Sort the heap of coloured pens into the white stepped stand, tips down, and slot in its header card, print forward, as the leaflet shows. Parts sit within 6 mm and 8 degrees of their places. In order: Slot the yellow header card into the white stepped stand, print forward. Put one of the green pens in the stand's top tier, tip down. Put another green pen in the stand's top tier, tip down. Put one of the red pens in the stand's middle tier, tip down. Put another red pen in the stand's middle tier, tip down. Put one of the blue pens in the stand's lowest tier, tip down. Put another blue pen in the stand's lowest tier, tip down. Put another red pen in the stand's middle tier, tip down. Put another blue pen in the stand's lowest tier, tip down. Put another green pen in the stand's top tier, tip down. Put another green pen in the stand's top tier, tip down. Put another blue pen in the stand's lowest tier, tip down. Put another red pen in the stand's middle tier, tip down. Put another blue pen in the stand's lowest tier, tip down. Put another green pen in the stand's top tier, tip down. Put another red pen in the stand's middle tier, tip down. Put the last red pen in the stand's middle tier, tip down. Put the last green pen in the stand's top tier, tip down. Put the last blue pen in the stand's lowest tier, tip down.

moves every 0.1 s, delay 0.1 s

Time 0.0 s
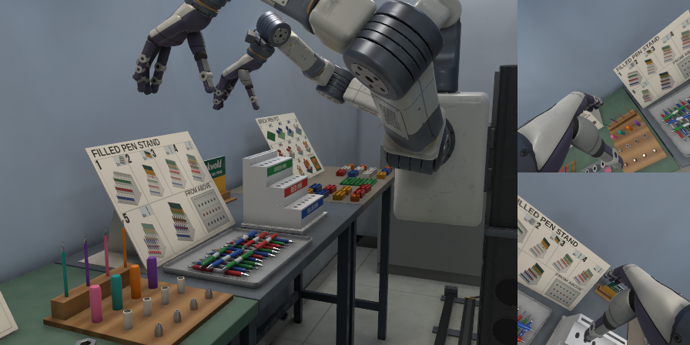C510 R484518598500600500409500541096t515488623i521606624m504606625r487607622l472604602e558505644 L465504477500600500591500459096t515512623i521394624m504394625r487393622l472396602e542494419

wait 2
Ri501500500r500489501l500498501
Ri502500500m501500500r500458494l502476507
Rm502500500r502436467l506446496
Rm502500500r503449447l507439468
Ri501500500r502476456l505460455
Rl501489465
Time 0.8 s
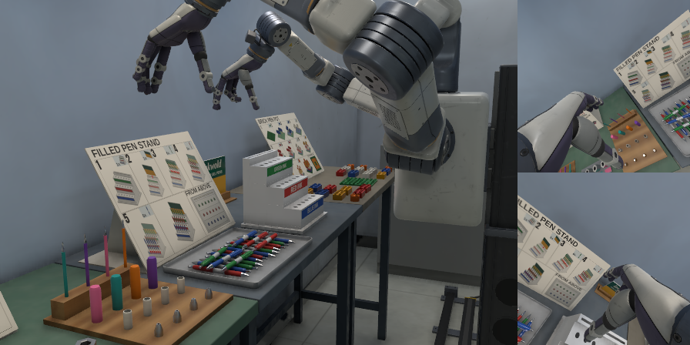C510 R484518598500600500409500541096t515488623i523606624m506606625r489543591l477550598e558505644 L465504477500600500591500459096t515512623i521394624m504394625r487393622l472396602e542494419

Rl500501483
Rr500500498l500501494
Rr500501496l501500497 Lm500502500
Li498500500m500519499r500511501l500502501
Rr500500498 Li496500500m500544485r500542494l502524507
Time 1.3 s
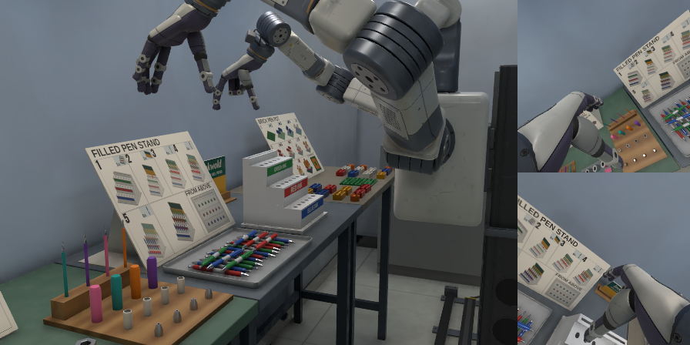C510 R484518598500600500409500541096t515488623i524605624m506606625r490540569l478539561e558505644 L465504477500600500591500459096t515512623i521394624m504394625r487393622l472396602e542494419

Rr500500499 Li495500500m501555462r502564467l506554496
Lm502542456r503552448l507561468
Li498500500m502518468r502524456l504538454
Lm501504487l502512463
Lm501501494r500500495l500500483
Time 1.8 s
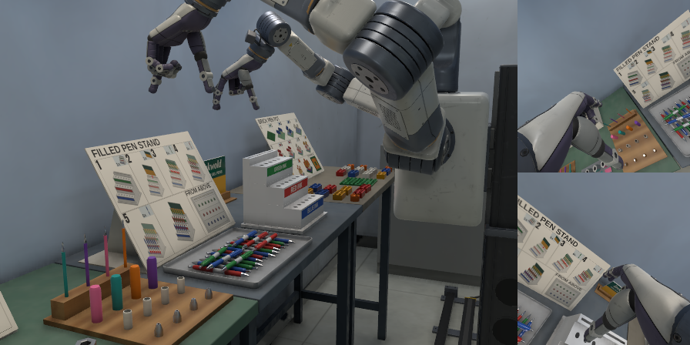C510 R484518598500600500409500541096t515488623i524605624m506606625r490540566l479539560e558505644 L465504477500600500591500459071t515512623i516396624m506456582r490461575l478462577e542494419

Lm500500496r500499495l501500494
R500499500 L500499500r500499496
R500495500e500495500 L500495500e500495500
R500490500e500490500 L500490500e500490500
R500484500e500484500 L500484500e500484500
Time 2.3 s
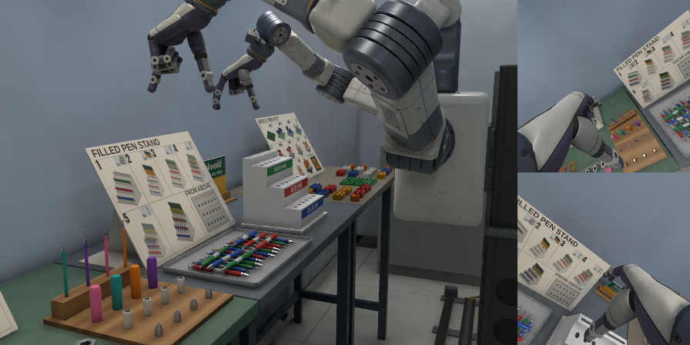C510 R484517598500600500409500541096t515488623i524605624m506606625r490540566l479539560e558504644 L465504477500600500591500459072t515512623i516395624m506456575r490460567l479461559e542493419

R500480500e500480500 L500480500e500480500
R500475500e500476499 L500475500e500476501
R500472500e500474499 L500472500e500474502
R500472500e500475499 L500473500e501474502
R501477500e500478500 L500478500e500477500
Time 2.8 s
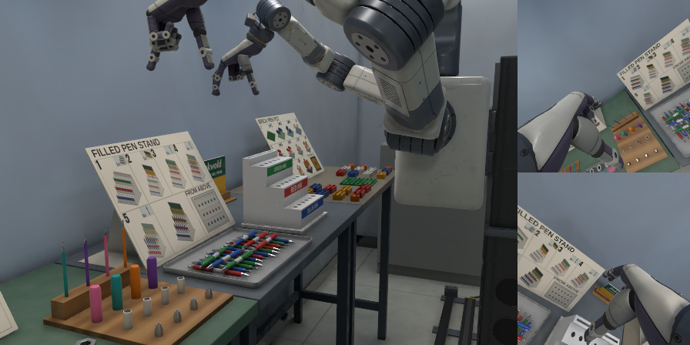C510 R484507598500600500409500541096t515488623i524605624m506606625r490540566l479539560e558494644 L465493477500600500591500459072t515512623i516395624m506456575r490460567l479461559e542483419

R500477500e500477500 L500477500e500477500
R500478500e500477501 L500478500e500478499
R500478500e500477500 L500478500e500477500
R500477500e500477500 L500477500e500477500
R500477500e500477500 L500477500e500477500
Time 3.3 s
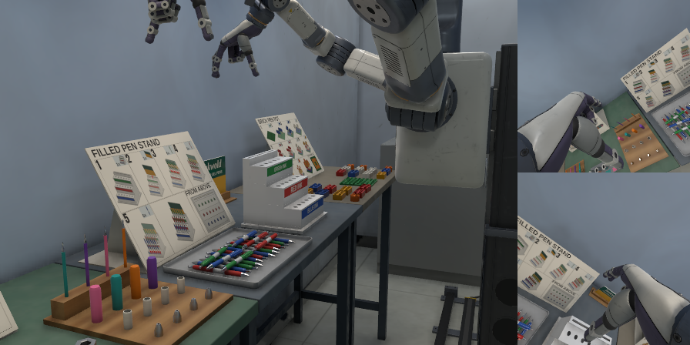C510 R484495598500600500409500541096t515488623i524605624m506606625r490540566l479539560e558483644 L465482477500600500591500459072t515512623i516395624m506456575r490460567l479461559e542471419

R500477500e500477500 L500476500e500477500
R500478500e500478500 L500478500e500478500
R500479500e500478500 L500479500e500479500
R500478500e500478500 L500479500e500478500
R500477500e500477500 L500477500e500477500
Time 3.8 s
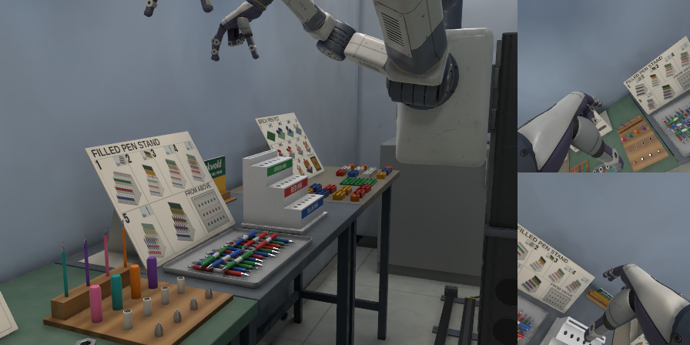C510 R484484598500600500409500541096t515488623i524605624m506606625r490540566l479539560e558472644 L465470477500600500591500459072t515512623i516395624m506456575r490460567l479461559e542460419

R500477500e500477500 L500477500e500477500
R500479500e500478500 L500478500e500478500
R500479500e500479500 L500479500e500479500
R500479500e500479500 L500479500e500479500
R500478500e500478500 L500478500e500478500
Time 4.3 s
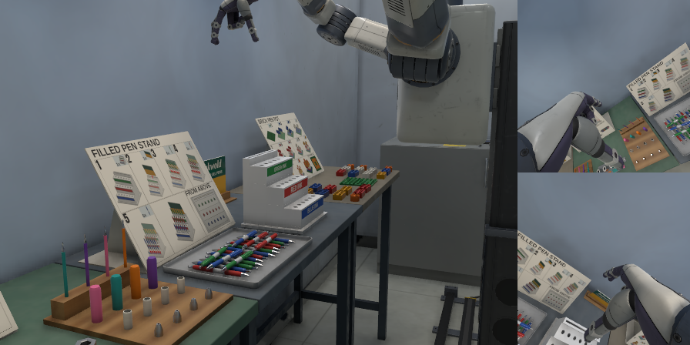C510 R484473598500600500409500541096t515488623i524605624m506606625r490540566l479539560e558461644 L465460477500600500591500459072t515512623i516395624m506456575r490460567l479461559e542449419

R500479500e500478500 L500479500e500478499
R500477500e500477500 L500477500e500477500
R500477500e500477500 L500477500e500477500
R500479500e500479501 L500480500e500479499
R500485500e500482502 L500485500e499483497
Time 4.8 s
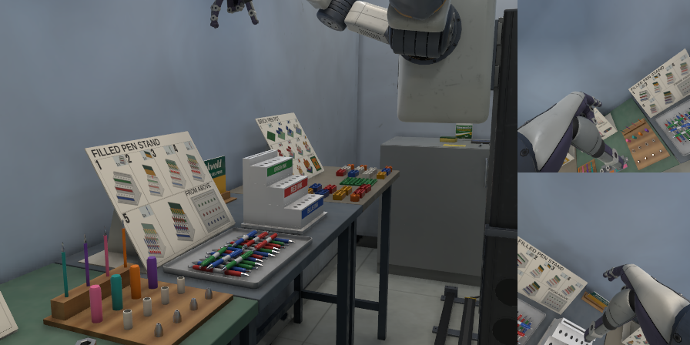C510 R484462598500600500409500541096t515488623i524605624m506606625r490540566l479539560e558450644 L465449477500600500591500459072t515512623i516395624m506456575r490460567l479461559e542438419

R500491500e500489502 L500491500e499490498
hold
hold
hold
hold
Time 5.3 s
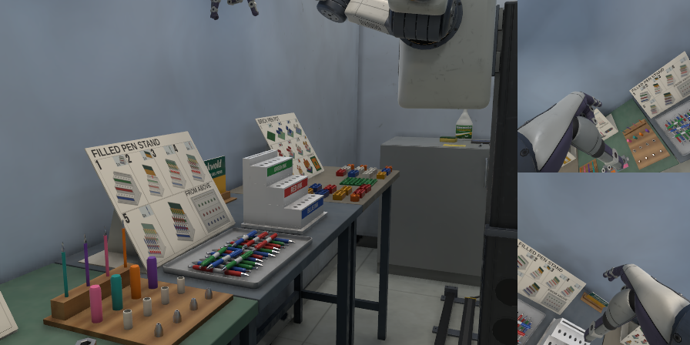C510 R484458598500600500409500541096t515488623i524605624m506606625r490540566l479539560e558445644 L465445477500600500591500459072t515512623i516395624m506456575r490460567l479461559e542434418

hold
B500499500
B500490500
B500476499
B500461498
B499450498
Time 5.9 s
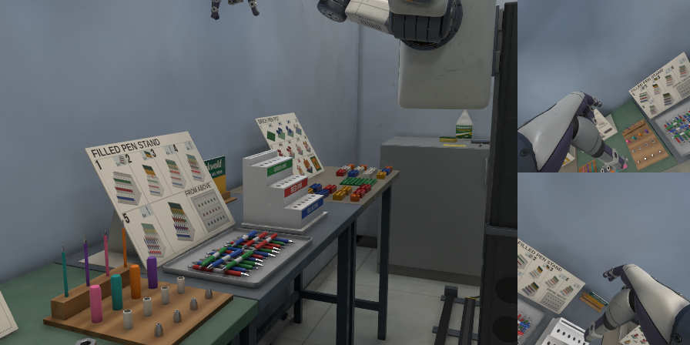C510 R485458600500600501409500541096t515488623i524605624m506606625r490540566l479539560e559445648 L466445479500600501591500459072t515512623i516395624m506456575r490460567l479461559e543434423

B499443498
B500442498
B500448498
B500457498
B500471499
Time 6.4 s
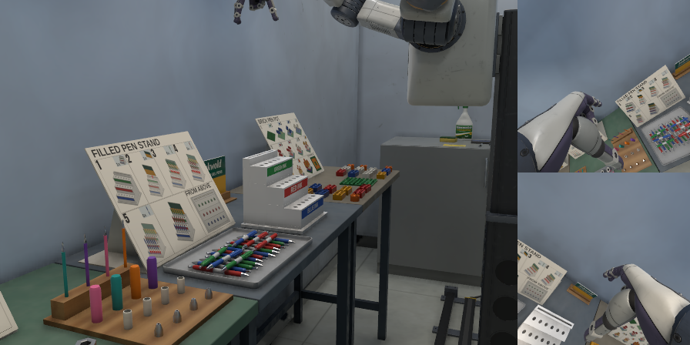C510 R499458631500600499409500542096t515488623i524605624m506606625r490540566l479539560e572445675 L479444510500600499591500458072t515512623i516395624m506456575r490460567l479461559e554434449

B500486500
hold
hold
hold
hold
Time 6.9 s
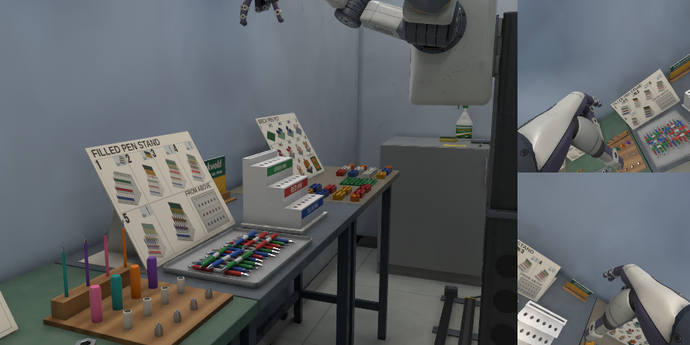C510 R502458637500600500409500542096t515488623i524605624m506606625r490540566l479539560e576445682 L481444516500600500591500458072t515512623i516395624m506456575r490460567l479461559e558434457

hold
hold
hold
hold
hold
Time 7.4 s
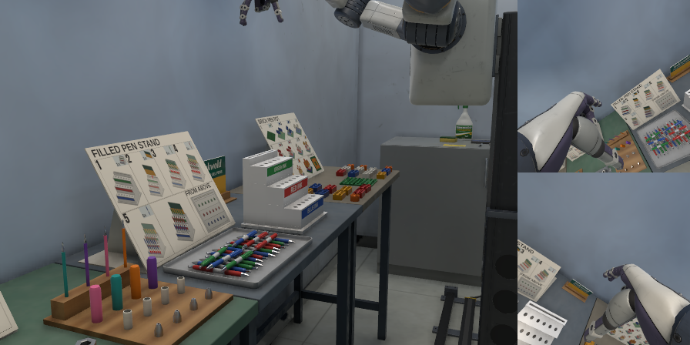C510 R502458637500600500409500542096t515488623i524605624m506606625r490540566l479539560e576445682 L481444517500600500591500458072t515512623i516395624m506456575r490460567l479461559e558434457

R497505501t500509501i500488501m500491500 L500505500500502500500t500491502i500509502
R494512506t500512501i500485501m500488500 L501511504500504501500t500488501i500511501
R488523511t500513501i500487500m500488500 L503521507499507501500t500488501i500513501
R482533514t500512500i500489500m500488500 L503530509499510501500t500489500i500511500
R476542517t500513500i500488500m500488500 L504541510499514502500t500489500i500512500
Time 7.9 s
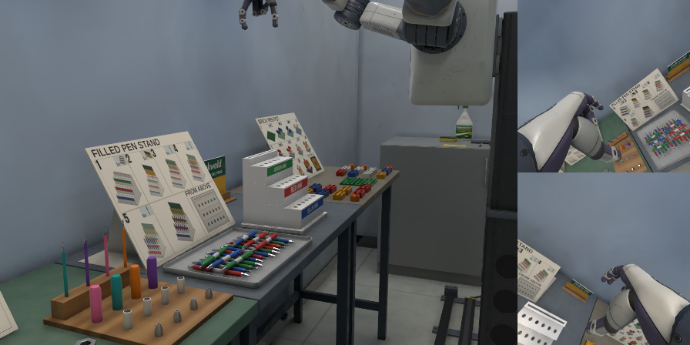C510 R499462639500600500409500542079t515499624i524591625m506595625r490540566l479539560e576447683 L482448517499600500589501454055t515501625i516406625m506456575r490460567l479461559e557437455

R473549520500501500500t500512500i500488500m500488500 L504548511498517502500t500489500i500512500
R472551521t500512500i500488500m500488500 L505552513498518502500t500489500i500512500
R472552521t500511500i500488500m500488500 L506553514498518502500t500490500i500512500
R472552522t500510500i500489500m500488500 L507553514499519503500t500490500i500512500
R472552521t500509500i500495500m500489500 L507553514498519503500t500491500i500512500
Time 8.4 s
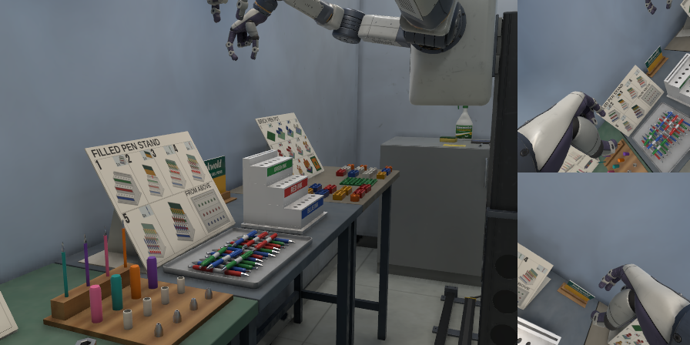C510 R487485648501600500409501542042t515517624i524573626m506576625r490540566l479539560e574459685 L484471523495600497573502432030t515485625i516425626m506456575r490460567l479461559e552458450

R471552521t500508500i500496500m500495500 L506554514498519503500t500490500i500505500
R472551520t500503500m500496500 L505554513498519502500t500490500i500506500e493556508
R472552521500501501500t500499500i500499500m500499500 L506554513498519502500t500496499i500506499m500500499r500500499e499551508
R472552521t500505499i500496499m500495499r500500499l500500499 L507554513498519503500t501486496i502519495m500500497r500500497l500499498e504543507
R472551521t500501500i500499500m500499500 L507553513498518503500t500496499i500505499m500500499r500500499l500499500
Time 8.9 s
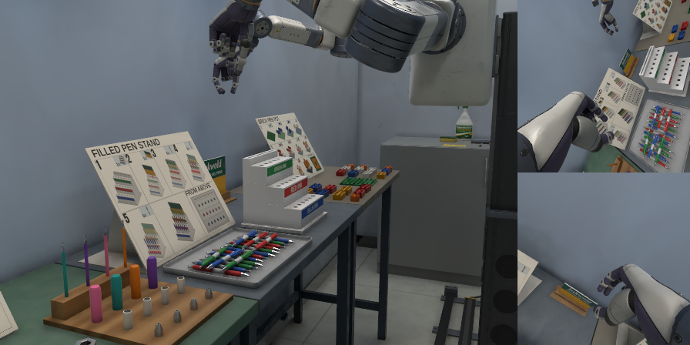C510 R473511658501600500410501543025t515526624i524566626m506566626r490540566l479539560e571472683 L487498529490599497547502412010t515471625i516437626m506456575r490460566l479461559e547487453

R473551520t500506499i500497499m500497499 L506553513498518502500t501487496i502510496m500500498r500500498l500500499
R476549517t500500501i500502500m500502500 L505551512499517502500t499504502i498490503m500500502r500500501l500500501
R481547514 L504550511499516502500
R488544509 L504548509499513502500i498490503
R493540505t500499500 L504542507499510502500
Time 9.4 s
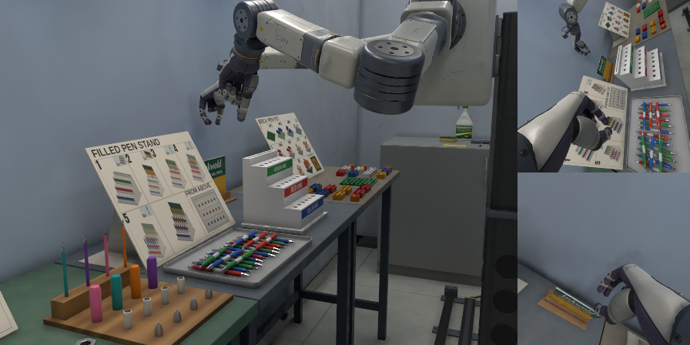C510 R461535668501600500410501543021t515529625i524565625m506565625r490540566l479539559e565483674 L489523536485599498519501402002t515466624i516441625m506456574r490460565l478461559e550502456

R497534501 L503534504500506501500
R499528500 L502526502
R500521499 L500518501
R500513500 L500511501
R500506500
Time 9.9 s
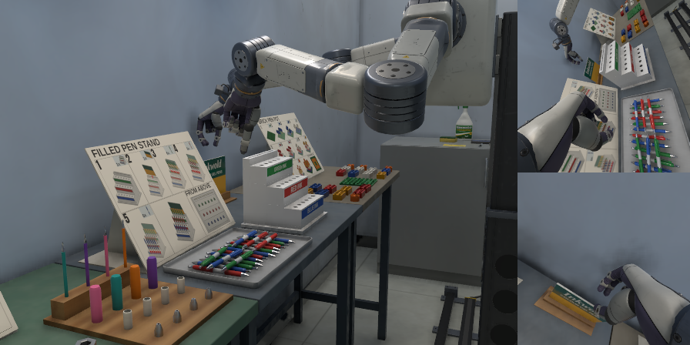C510 R459551669500600500410500543022t515528625i524565625m506566625r490540566l479539559e563491669 L490539538483599499509500400007t515469624i515438626m506456575r490460566l478461559e553509458

L500501500
R500500500
hold
hold
R500505500
R500511499500501500500
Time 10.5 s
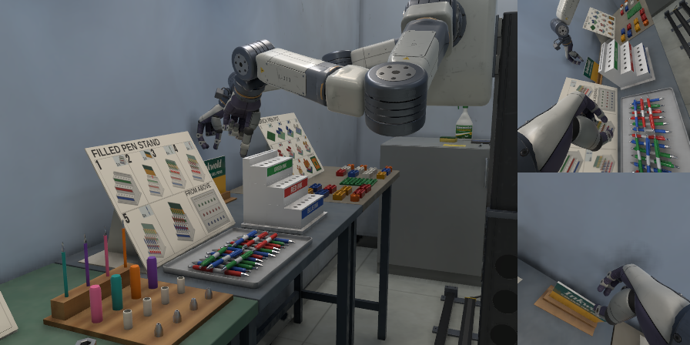C510 R459553669500600500410500543022t515528625i524565625m506566625r490540566l479539559e563492668 L490540538483599499509501400007t515469624i515438626m506456575r490460566l478461559e554510458

R501521499
R501526499t500506499i500496500m500496500
R501529500
R500527500501500500500t500506500i500496500m500496500
R500521500i500496500m500495500
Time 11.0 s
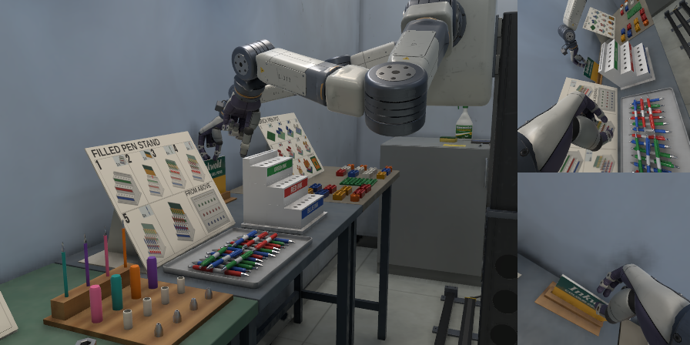C510 R460564669500600500410500544014t515533624i524562625m506562625r490540566l479539559e563496665 L490540538483599499509501400007t515469624i515438626m506456575r490460566l478461559e554510458

R500513500t500503500i500496500
R500506500t500504500i500496500m500495500
Rt500505500i500496500m500495500
Rt500504500i500496500m500495500
Rt500505500i500495500m500495500
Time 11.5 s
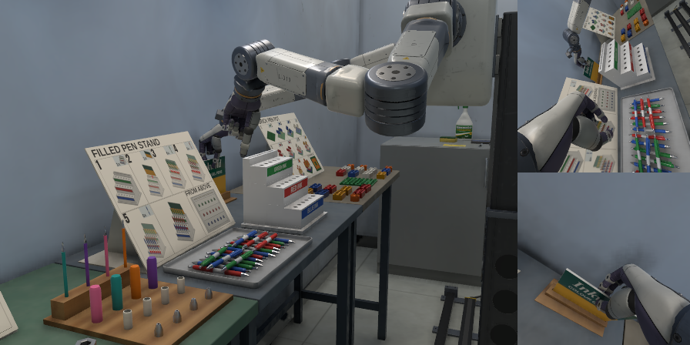C510 R460569669500600501410500544003t515538625i524556625m506556625r490540566l479539559e562499661 L490540538483599499509501400007t515469624i515438626m506456575r490460566l478461559e554510458

Rt500500499i500495500m500500499
Rt500503499i500499500m500499499
Rt501508497i499499499m500497498
R500499500t501514496i498497498m500495498r500500497l501500497
R500496500t501514496i498495498m500494498
